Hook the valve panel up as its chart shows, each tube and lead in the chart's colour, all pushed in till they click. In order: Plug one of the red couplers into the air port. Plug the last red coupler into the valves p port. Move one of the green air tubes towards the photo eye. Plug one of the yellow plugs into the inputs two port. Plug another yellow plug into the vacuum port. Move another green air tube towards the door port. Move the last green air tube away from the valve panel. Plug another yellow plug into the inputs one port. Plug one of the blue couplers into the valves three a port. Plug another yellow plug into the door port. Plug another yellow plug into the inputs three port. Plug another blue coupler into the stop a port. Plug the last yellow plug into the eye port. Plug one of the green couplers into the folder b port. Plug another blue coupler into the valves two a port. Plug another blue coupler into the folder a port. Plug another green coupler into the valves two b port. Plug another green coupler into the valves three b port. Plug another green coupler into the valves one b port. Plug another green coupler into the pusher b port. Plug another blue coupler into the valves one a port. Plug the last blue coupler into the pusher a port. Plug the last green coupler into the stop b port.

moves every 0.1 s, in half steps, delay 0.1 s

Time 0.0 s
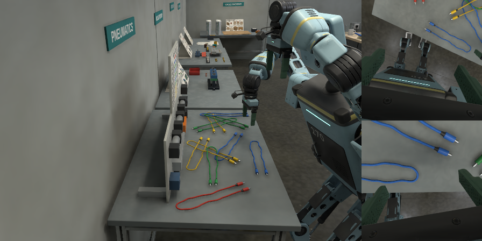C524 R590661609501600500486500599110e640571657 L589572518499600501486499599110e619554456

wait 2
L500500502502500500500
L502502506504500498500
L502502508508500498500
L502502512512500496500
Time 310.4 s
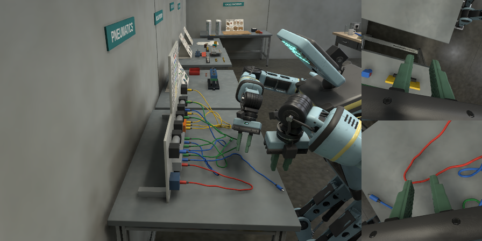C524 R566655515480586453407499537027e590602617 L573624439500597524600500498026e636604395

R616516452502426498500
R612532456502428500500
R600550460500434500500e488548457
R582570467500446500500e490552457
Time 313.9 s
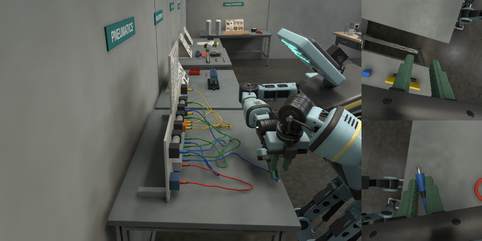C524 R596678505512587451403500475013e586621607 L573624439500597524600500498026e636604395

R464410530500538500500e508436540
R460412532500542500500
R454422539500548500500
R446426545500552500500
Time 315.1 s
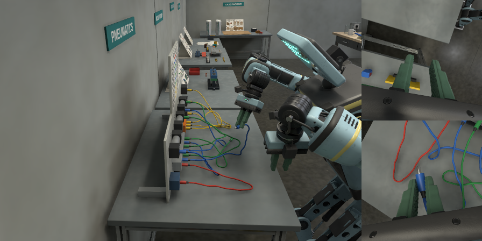C524 R558633537457587474448501586013e598586627 L573624439500597524600500498026e636604395

R426494546500556500500e503478482
R424516542502552500500
R420538538502548500500
R420544534500544500500
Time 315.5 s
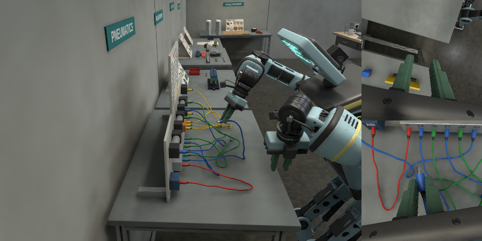C524 R543634546451587491482500598013e597584624 L573624439500597524600500498026e636604395

R417542529500534500500
R417536521500524502500
R419526512500512502500e482524463
R422518508500504500500e486524467
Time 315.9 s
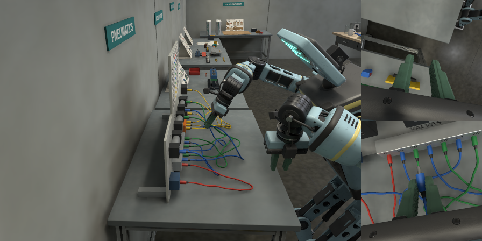C524 R525642551450587503506500600013e593590617 L573624439500597524600500498026e636604395

R442512503e488518471
R464508500
R484502499500498502500
R496502500
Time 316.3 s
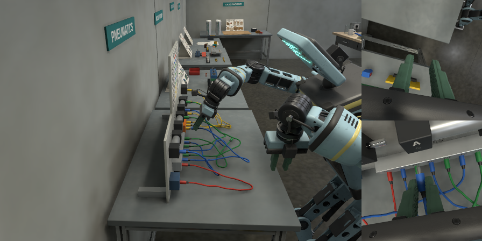C524 R514645552451587503507500600013e590594611 L573624439500597524600500498026e636604395

hold
hold
hold
hold
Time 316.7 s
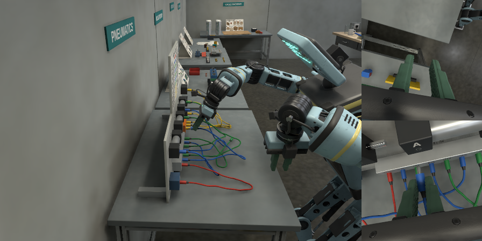C524 R514645552450587503506500600013e590594611 L573624439500597524600500498026e636604395

hold
hold
hold
R486498505
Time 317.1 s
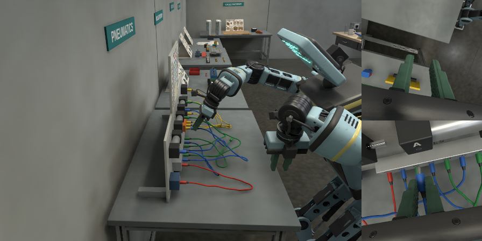C524 R514645552450587503506500600013e590594611 L573624439500597524600500498026e636604395

R472496510
R474498509
R480500505
R484502503
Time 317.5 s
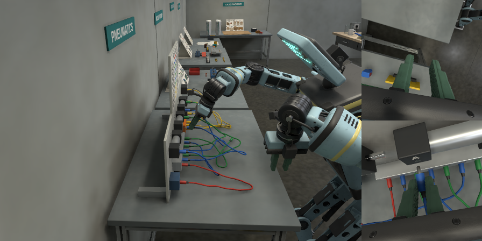C524 R509644554450587503506500600013e590596609 L573624439500597524600500498026e636604395

R484504501
R484502501500500502500
R484500501
R478500501500500504500
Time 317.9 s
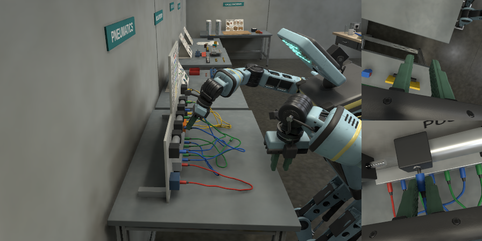C524 R506645554450587503506500600013e589597607 L574624439500597524600500498026e636604395

R474502501
R476502501500500506500
hold
hold
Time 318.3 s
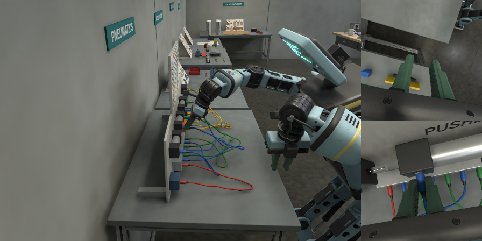C524 R505645554450586504506500600013e589598605 L574624439500597524600500498026e636604395

hold
R494500500498500502500
R502498500498500500500
R504498500500500498500
hold
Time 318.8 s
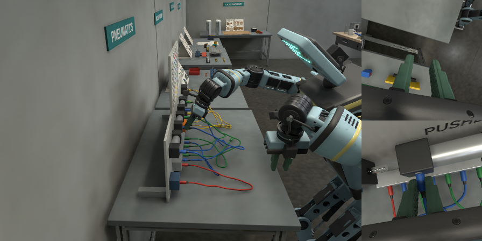C524 R505645554450586503507500600013e589598606 L573624439500597524600500498026e636604395

hold
hold
R504500500500498500514
hold
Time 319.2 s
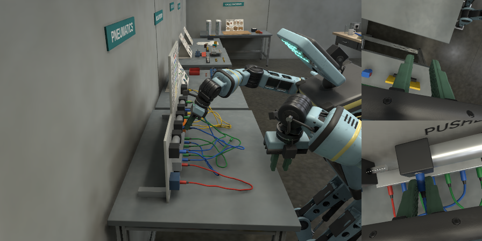C524 R505645554450587503507500600013e589598605 L573624439500597524600500498026e636604395

R502498500500500500500
hold
R502500500
R512494499
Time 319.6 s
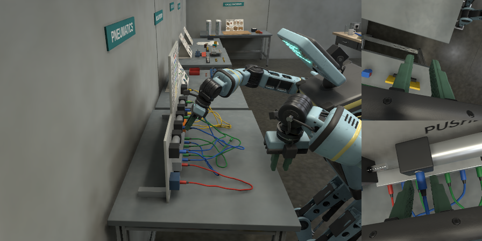C524 R505644554450587503506500600027e589598606 L573624439500597524600500498026e636604395

R526484501
R550468505500496500500e514468541
R569458514500492498500e523456559
R574464540500480496500
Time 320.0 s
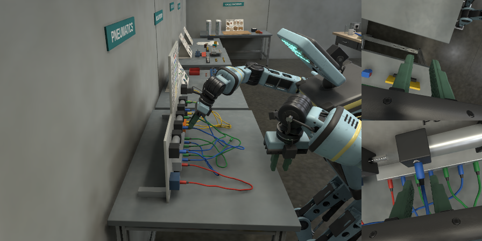C524 R511641555450587503505500600027e590594611 L573624439500597524600500498026e636604395

R574476566500468494500
R573484588502458492500
R575486598501452490500e559508623
R578486602503450490500e571512618
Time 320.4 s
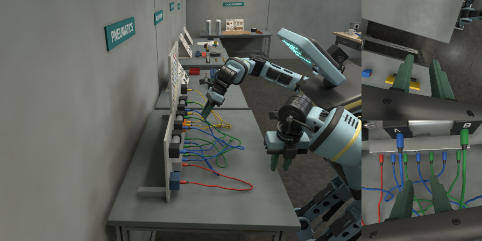C524 R527635567454588492483500599027e599590634 L573624439500597524600500498026e636604395

R578486604503448490500e574518606
R578486606505448490500
R576486606506448492500
R578488604508448492500
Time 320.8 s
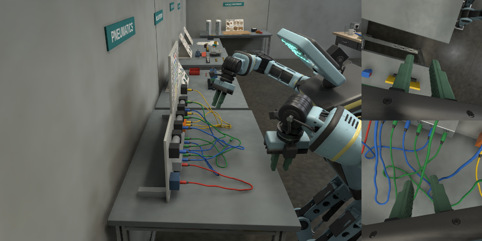C524 R544631590466592479448500585027e615594657 L573624439500597524600500498026e636604395

R578488604508448492500
R578486604508448494500e575518550
R578488606508448494500
R578486606510450493500
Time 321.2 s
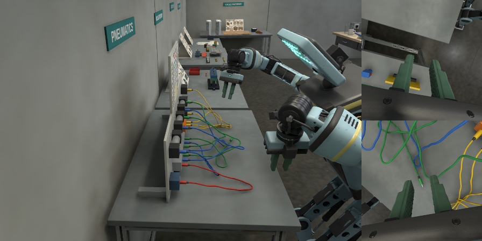C524 R561628612479594473420500559027e632600671 L573624439500597524600500498026e636604395

R576488604510450495500
R571488596510452495500
R565490589508456496500
R548490565506468498500
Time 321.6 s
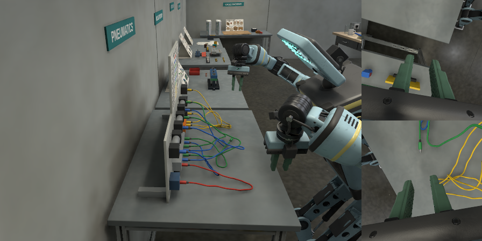C524 R577626634492596474404500526027e646605678 L573624439500597524600500498026e636604395

R530494540504480498500
R513498519504490500500
R504500506502496500500
hold
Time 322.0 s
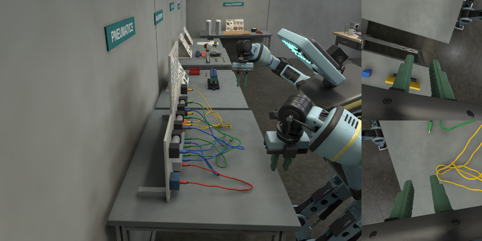C524 R585624644497597476400500510027e651607679 L573624439500597524600500498026e636604395

hold
B500499500
B500495500
B500489500
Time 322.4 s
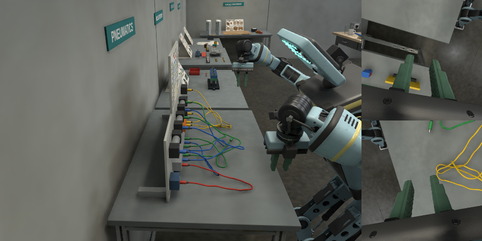C524 R585624644498597476400500509027e651607680 L573624439500597524600500498026e636604395

B500481500
B500475500
B500470500
B500469500
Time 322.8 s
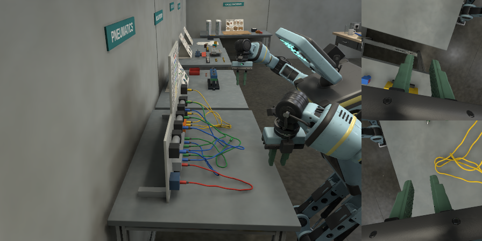C524 R585624653498597476400500509027e651607687 L574624448500597524600500498026e637604402

B500469500
B500472500
B500478499
B500485499
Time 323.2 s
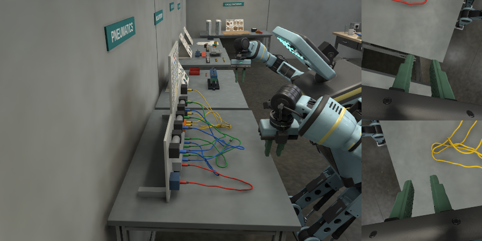C524 R586624666498597476400500509027e652607700 L575624461500597524600500498026e638604416

B500492500
hold
hold
hold
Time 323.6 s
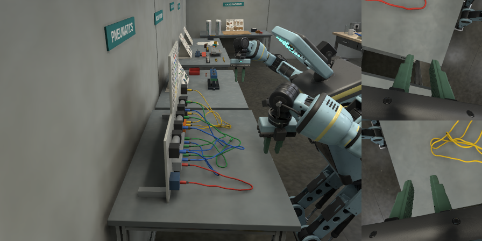C524 R587624669498597476400500509027e652607705 L575624464500597524600500498026e638604420

hold
hold
L499502516500502500500
L498508536502504500500
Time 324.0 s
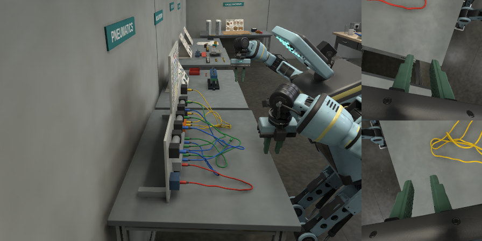C524 R587624669498597476400500509027e652607704 L575624464500597524600500498026e638604420

L496514566504506500500
L493518595506508500500
L492520615506510500500
L493522623508510500500e450474529
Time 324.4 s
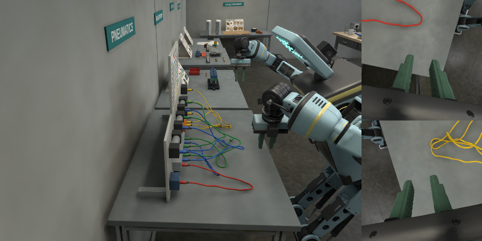C524 R587624669498597476400500509027e652607704 L574628481502596527600500493026e633602422

L493524627508512500500e444472535
L493524627508512500500e436474544
L493524627508512500500e431480552
L493524627508512500500e427482562
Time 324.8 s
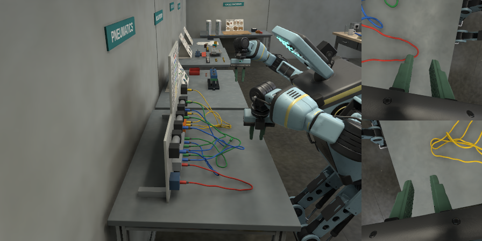C524 R587624669498597476400500509027e652607704 L573633508505595531599500484026e619597430

L493524627508510500500e428486568
L491522627508510500500e432486572
L491522627510512499500e432490582
L491524627508512498500e435498588
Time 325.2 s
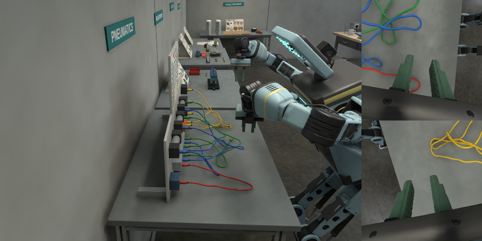C524 R587624669498597476400500509027e652607704 L571638536509593536597500476026e604593445

L491524627508510498500e437506596
L491524627508510500500e445506599
L491524627508512500500e452510605
L491526629508512500500e458516609
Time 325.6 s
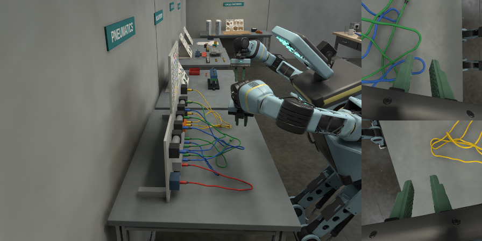C524 R586624669498597476400500509027e652607704 L570644563514591539594499467026e590593466

L489524629508510500500e464524614
L489524627508510500500e472530614
L491540623508510498500e480540615
L490552617508510500500e490542611
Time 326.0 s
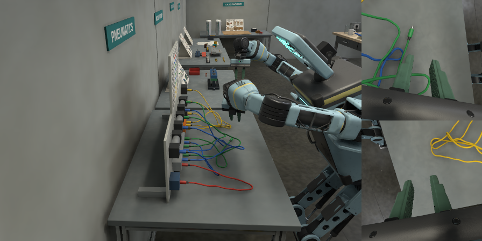C524 R587624669498597476400500509027e652607704 L569649591520588542591499459026e583598491

L491572591506508500500
L493576562504506500500
L494562532
L497540512
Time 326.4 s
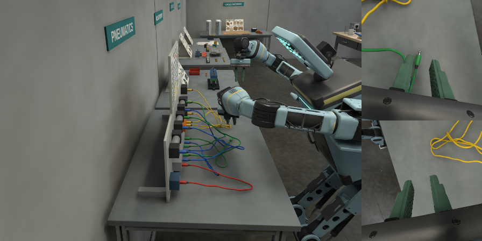C524 R586624669498597476400500509027e652607704 L568664609524587544589499453026e581610511

L498518500
hold
L498500500
hold
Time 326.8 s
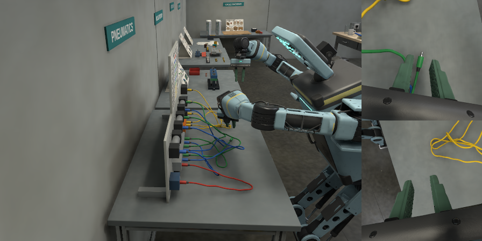C524 R587624669498597476400500509027e652607704 L568668609523586545589500454026e581613512

hold
L504500506
L509504514
L518516527
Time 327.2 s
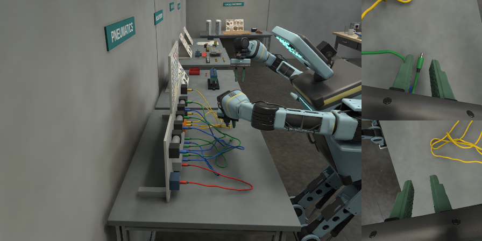C524 R587624669498597476400500509027e652607704 L568668610523587545589500454026e581613513

L522532535e508508528
L520550529
L513564519
L506570508
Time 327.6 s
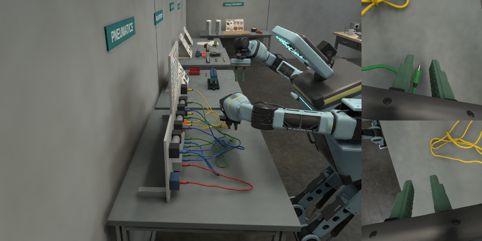C524 R587624669498597476400500509027e653607704 L572676616523587544589500454026e582616518

L500564502
L500546500
L500528500e502508504
L500512500e500498502
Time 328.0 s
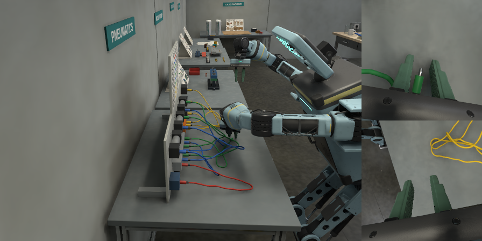C524 R586624669498597476400500509027e653607704 L573688617523586545589500454026e583624520

hold
hold
hold
hold
hold
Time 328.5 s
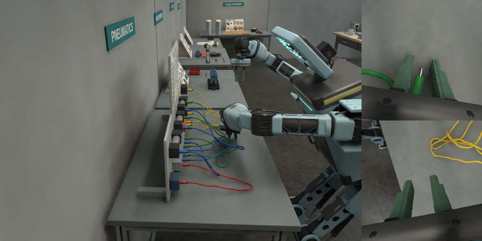C524 R587624669498597476400500509027e652607704 L573689617523586545589500454026e583624521

L500500498
hold
L500500498
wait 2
L496500494
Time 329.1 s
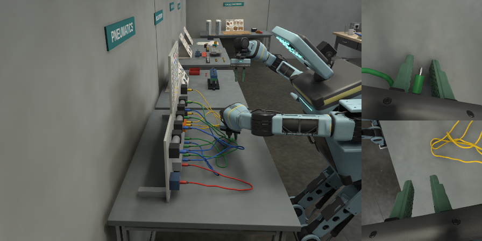C524 R587624669498597476400500509027e652607704 L573689617523586545589500454026e583624520

L491500484
L486500473
L484500465
L484502469500498500500
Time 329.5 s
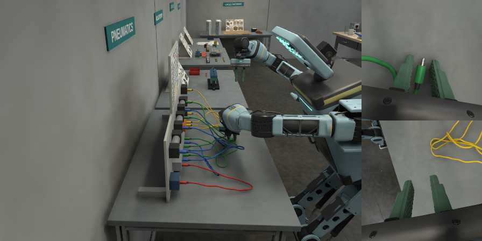C524 R587624669498597476400500509027e652607704 L570689613523586545589500454026e582624517

L489502479
hold
hold
hold
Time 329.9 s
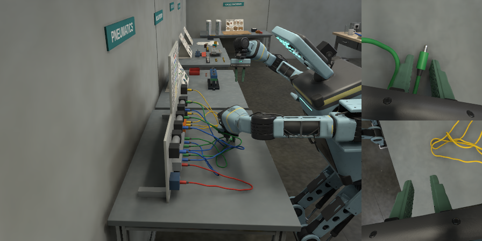C524 R587624669498597476400500509027e652607704 L569689609523586545589500455026e581624513

L500502498498500500474
hold
hold
hold
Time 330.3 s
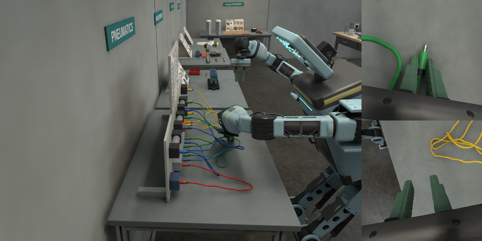C524 R587624669498597476400500509027e652607704 L569689609523587544589500455013e581624513

hold
hold
hold
hold
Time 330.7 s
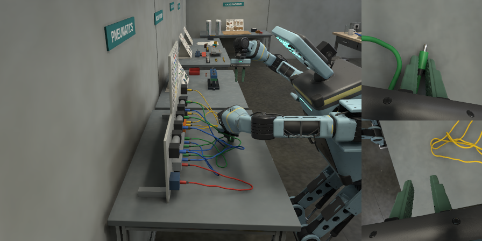C524 R587624669498597476400500509027e652607704 L569689609523587544589500455013e581624513

hold
L500502502
L508498508
L523490517
L548478531e503474516
L566468540502498500500e503462522
